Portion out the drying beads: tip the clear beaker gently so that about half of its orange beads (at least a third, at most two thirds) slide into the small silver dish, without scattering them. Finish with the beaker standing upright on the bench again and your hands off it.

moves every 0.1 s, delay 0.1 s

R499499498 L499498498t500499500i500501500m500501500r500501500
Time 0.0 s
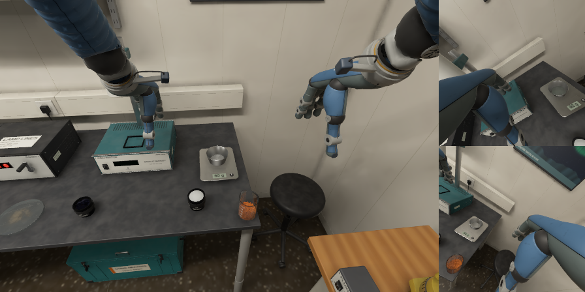C540 R573587369500600500489500599153t526483696i537667699m507668700r478668694e543448266 L446604395500600500511500401154t526517696i537333698m507332700r478331694e451461283

L501499498500501499500t500491502i500509501m500509500r500509500
L504501497500502498500t500489501i500513501m500512500r500512500
L510505495499504495500t500484501i500514501m500512500r500512500
R499498499 L516510493497506493500t500488500i500512500m500512500r500512500
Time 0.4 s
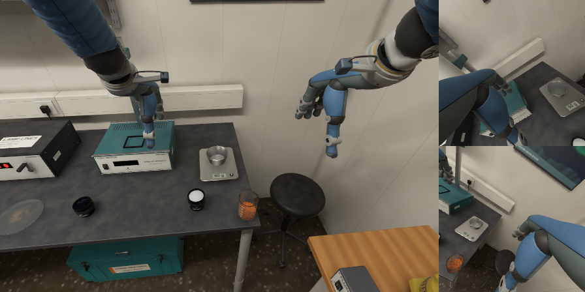C540 R572587369500600500489500599153t526483696i537667699m507668700r478668694e543448267 L447605394501600500509500400134t527505698i537347700m507344699r478343694e449461283

L523514491496509489500t500488500i500511500m500512500r500512500
L531518489495512486500t500495500i500509500m500512500r500512500
L536521487494514483500t500494500i500505500m500505500r500505500
L540523486494515481500t500499500i500499500m500499500r500504500
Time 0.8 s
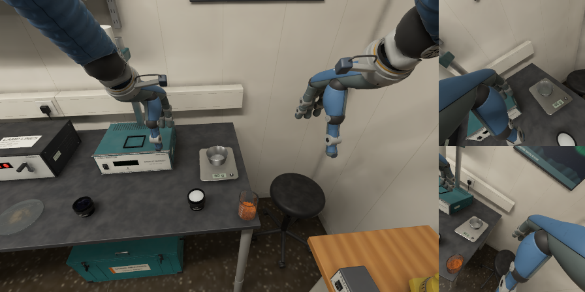C540 R572587369500600500489500599153t526483696i537667699m507668700r478668694e543448267 L456610391513599494498494400111t527494698i537358700m507357700r478357694e432463288

L541523486494515480500t500490500i500504500m500501500
L542524487494515479500t500498500i500501500m500503500
L542524486494515479500t500491500i500506500m500504500
L542524487494515479500t500503500i500499500m500502500
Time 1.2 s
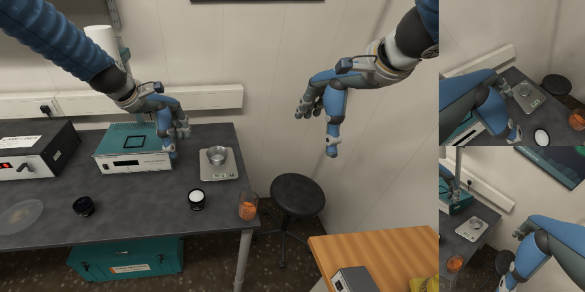C540 R573587369500600500489500599153t526483696i537667699m507668700r478668694e543447266 L471618387530594483479489403103t527488698i537361700m507359700r478358694e409476297

L542524486494515479500
L542525487494515479500
L543525487494514479500
L543526487494514479500
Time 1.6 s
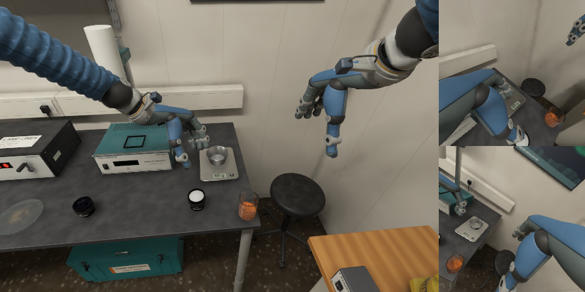C540 R573587369500600500489500599153t526483696i537667699m507668700r478668694e543447266 L485626382544585469460488409106t527491698i537360700m507359700r478358694e394496306

L543526487494514479500
L544526487494514479500
L543526487495513480500e501584526
L542525488495512481500e509581523
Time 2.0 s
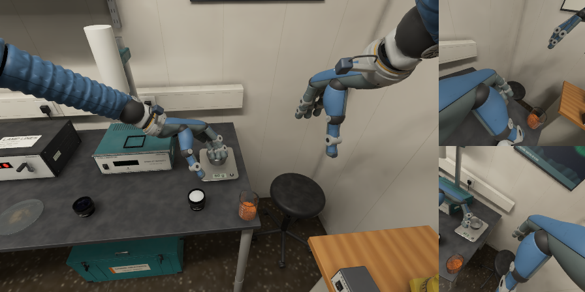C540 R573587369500600500489500599153t526483696i537667699m507668700r478668694e543447266 L499633378553572455443492418106t527491698i537360700m507359700r478358694e390520314

L538523488495511483500
L533519490496509485500
L525515492497506489500
L518510493498504492500
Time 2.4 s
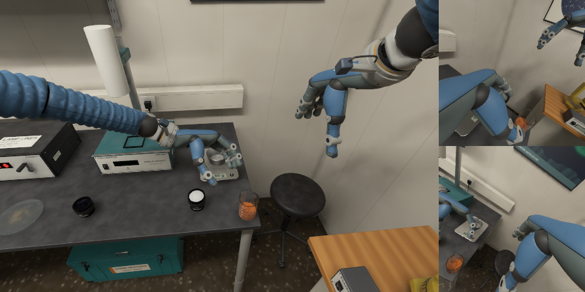C540 R573587368500600500489500599153t526483696i537667699m507668700r478668694e543447266 L510639375558560445432498427106t527491698i537360700m507359700r478358694e394539319

L510505495
hold
hold
hold
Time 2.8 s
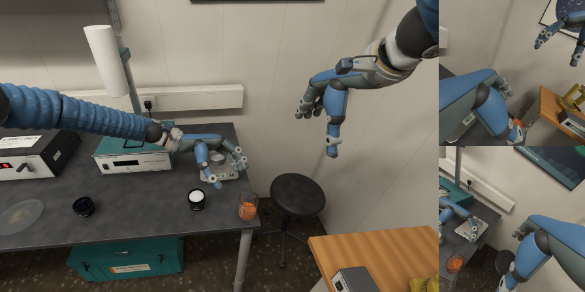C540 R573587368500600500489500599153t526483696i537667699m507668700r478668694e543447266 L513641374559558443431500428106t527491698i537360700m507359700r478358694e396544320

L500499499
hold
L501500498
L503502496
L506507493
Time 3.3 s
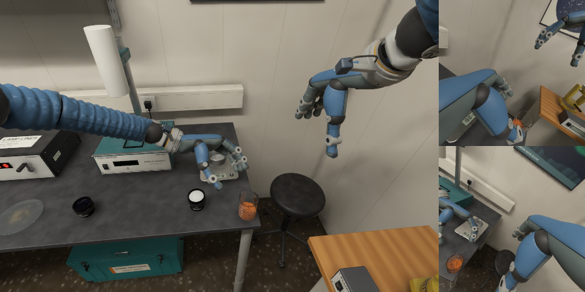C540 R573587368500600500489500599153t526483696i537667699m507668700r478668694e543447266 L513641374559558444431500428106t527491698i537360700m507359700r478358694e396544320

L512515488
L517523483
L523530477
L525533474
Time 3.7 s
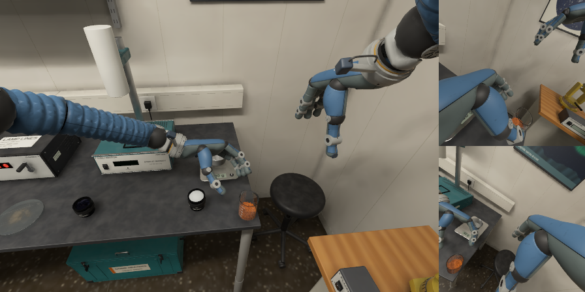C540 R573587369500600500489500599153t526483696i537667699m507668700r478668694e543447266 L518648370559558443431500428106t527491698i537360700m507359700r478358694e397548321

L525530474
L523526477
L519520480
L516516483
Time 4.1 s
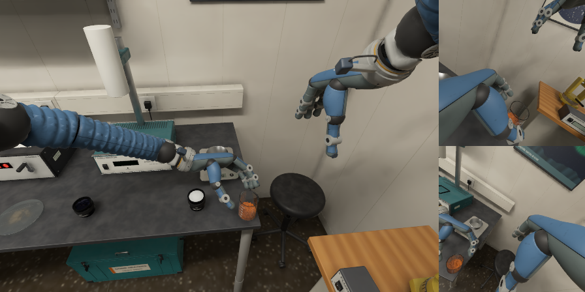C540 R572587369500600500489500599153t526483696i537667699m507668700r478668694e543447266 L525656364559557443431500428106t527491698i537360700m507359700r478358694e399554321

L511510487
L507506491
hold
L501500497
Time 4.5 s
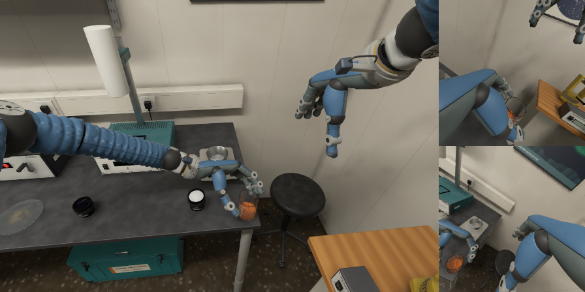C540 R573587369500600500489500599153t526483696i537667699m507668700r478668694e543447266 L529660360559558444431500428106t527491698i537360700m507359700r478358694e400558322

L500499498500500499500
hold
hold
hold
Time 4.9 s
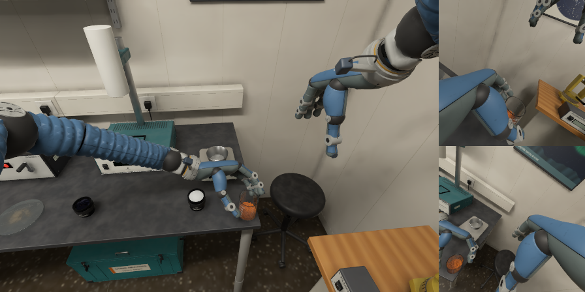C540 R573587369500600500489500599153t526483696i537667699m507668700r478668694e543447266 L529660360560557443431500428106t527491698i537360700m507359700r478358694e400559321

hold
hold
L499497498
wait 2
L499498498
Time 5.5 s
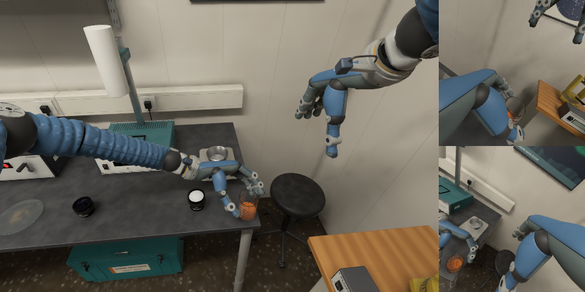C540 R573587369500600500489500599153t526483696i537667699m507668700r478668694e543447266 L529660360560557444431500427106t527491698i537360700m507359700r478358694e400559321

L499498498
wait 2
Lt500495500i500504500m500505500r500505500
hold
Li500504500m500505500r500505500
Lt500496500i500504500m500505500r500505500
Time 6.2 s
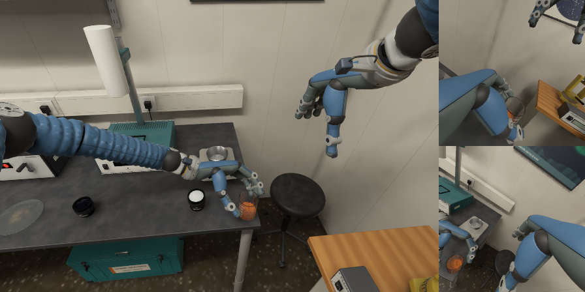C540 R573587369500600500489500599153t526483696i537667699m507668700r478668694e543447266 L529660360560557443431500428098t527487698i537363700m507364700r478363694e400559321

Lt500496500i500505500m500505500r500505500
Lt500496500m500505500r500505500
Lt500496500i500505500m500505500r500505500
Lt500496500i500505500m500505500r500505500
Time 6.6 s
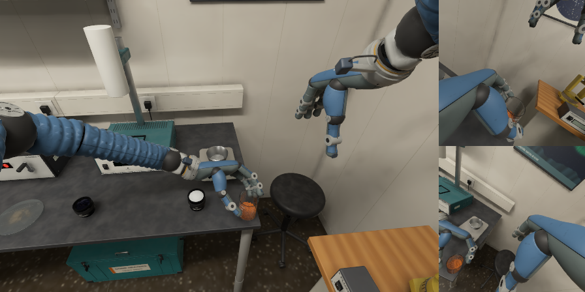C540 R573587369500600500489500599153t526483696i537667699m507668700r478668694e543447266 L529660360560557443431500428088t527483698i537368700m507369700r478369694e400559321

Lt499496500i500505500m500505500r500505500
Lt499496500i500505500m500505500r500505500
Lt500496500i500505500m500505500r500505500
Lt500496500i500505500m500505500r500505500
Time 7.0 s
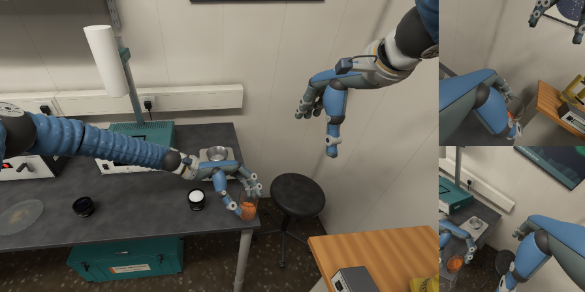C540 R573587369500600500489500599153t526483696i537667699m507668700r478668694e543447266 L529660360560557443431500428077t526478698i537374700m507376700r478375694e400559321

Lt500496500i500505500m500505500r500505500
Lt500496500i500505500m500505500r500505500
Lt500496500i500506500m500505500r500505500
Lt500495500i500506500m500505500r500505500
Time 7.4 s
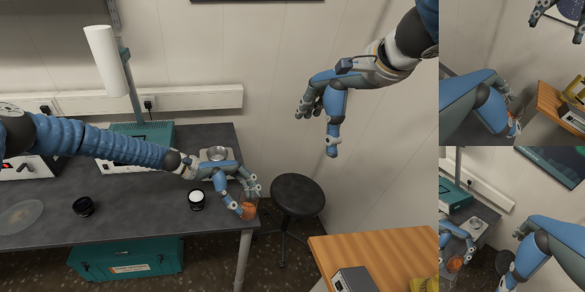C540 R573587369500600500489500599153t526483696i537667699m507668700r478668694e543447266 L529660360560557443431500428067t526474698i537380700m507382700r478381694e400559321

Li500502500m500501500r500505500
Lt501487498i500505499m500502499
Lt501479497i500510498m500504498
Lt501478496i500511497m500506498
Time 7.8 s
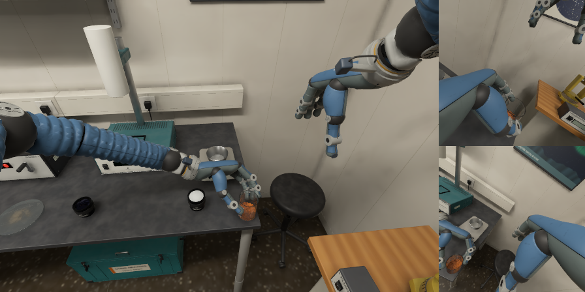C540 R573587369500600500489500599153t526483696i537667699m507668700r478668694e543447266 L529660359560557443431500428064t527472698i537382700m507383700r478386694e400559321

Lt501478496i500514497m500509498r500502500
hold
Li500514498
hold
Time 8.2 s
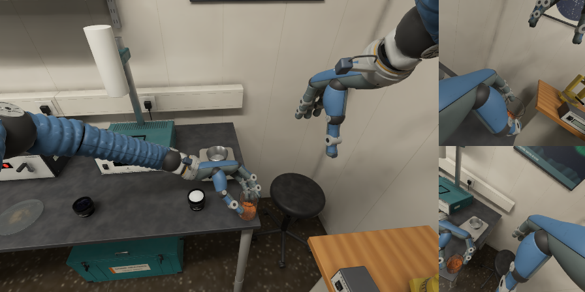C540 R573587369500600500489500599153t526483696i537667699m507668700r478668694e543447266 L529660360560557444431500428062t526471698i537382700m507383699r478388694e400559321

hold
L500495499
L500490499
L500480499
L499470499
L497458502
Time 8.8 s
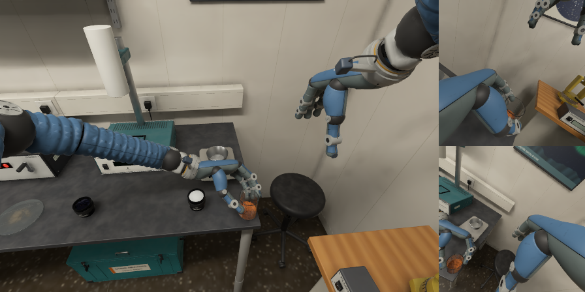C540 R573587369500600500489500599153t526483696i537667699m507668700r478668694e543447266 L529658359560557443431500428062t526471698i537382700m507383700r478388694e399557321

L494449506500499500500
L487446519500497500500
L480449531500495500500
L472461545500492500500
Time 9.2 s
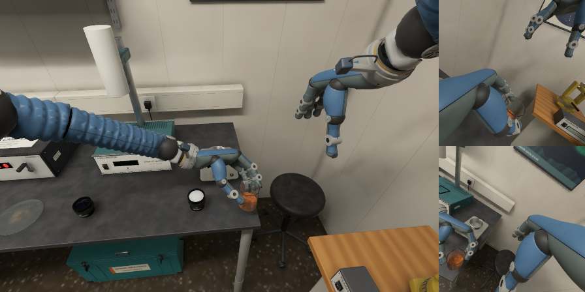C540 R572587369500600500489500599153t526483696i537667699m507668700r478668694e543447266 L527643363561557445433500426062t526471698i537382700m507383700r478389694e395544320

L467474554500488500500
L463486559501485501500
L462493560502483502500
L464495557506482506500
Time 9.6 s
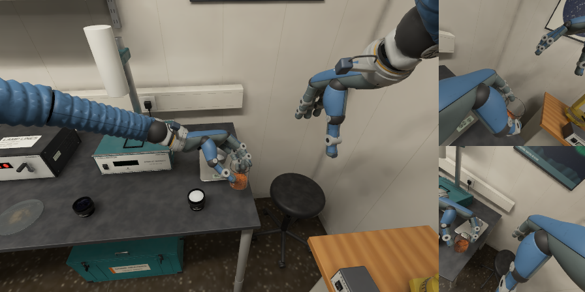C540 R573587369500600500489500599153t526483696i537667699m507668700r478668694e543447266 L517635379567558453442500418062t526471698i537382700m507383700r478389694e391540318

L466495554510482509500
L471494547513483513500
L474494542516485515500
L478495537517488516500
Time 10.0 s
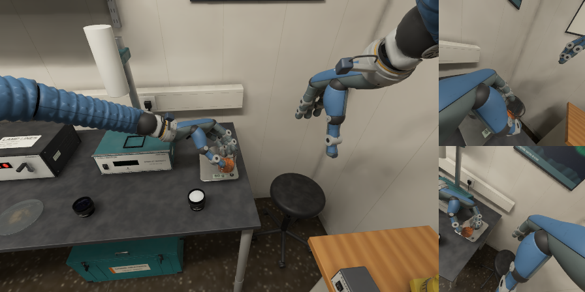C540 R573587368500600500489500599153t526483696i537667699m507668700r478668694e543447266 L507634397568568472459503409062t526471698i537382700m507383700r478389694e388534316

L480495536518490517500
L481495535518491517500t503479497
L482495535519492517500
L481497534519494517500
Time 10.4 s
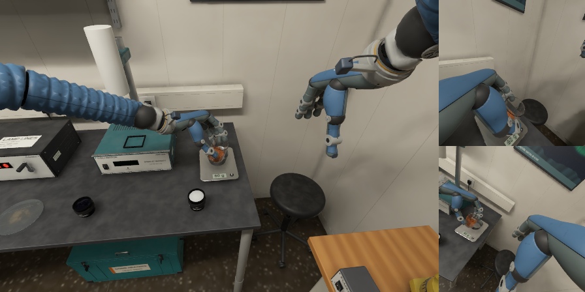C540 R573587368500600500489500599153t526483696i537667699m507668700r478668694e543447266 L500635410557582493468514406062t527471698i537382700m507383700r478389694e389528315

L482498535519495518500
L482502536518497519500
L484506536518498519500
L485511534517499519500e527507511
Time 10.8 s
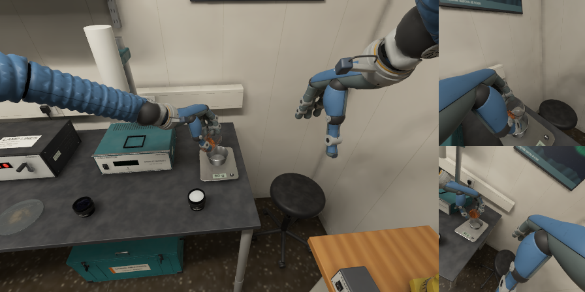C540 R573587368500600500489500599153t526483696i537667699m507668700r478668694e543447266 L493636423540591512469526408062t528471698i537382700m507383700r478389694e394525317

L488514531516500518500e528514513
L490517525514500517500e524517511
L493516520512500514500t500478496e522518510
L496512513509499510500
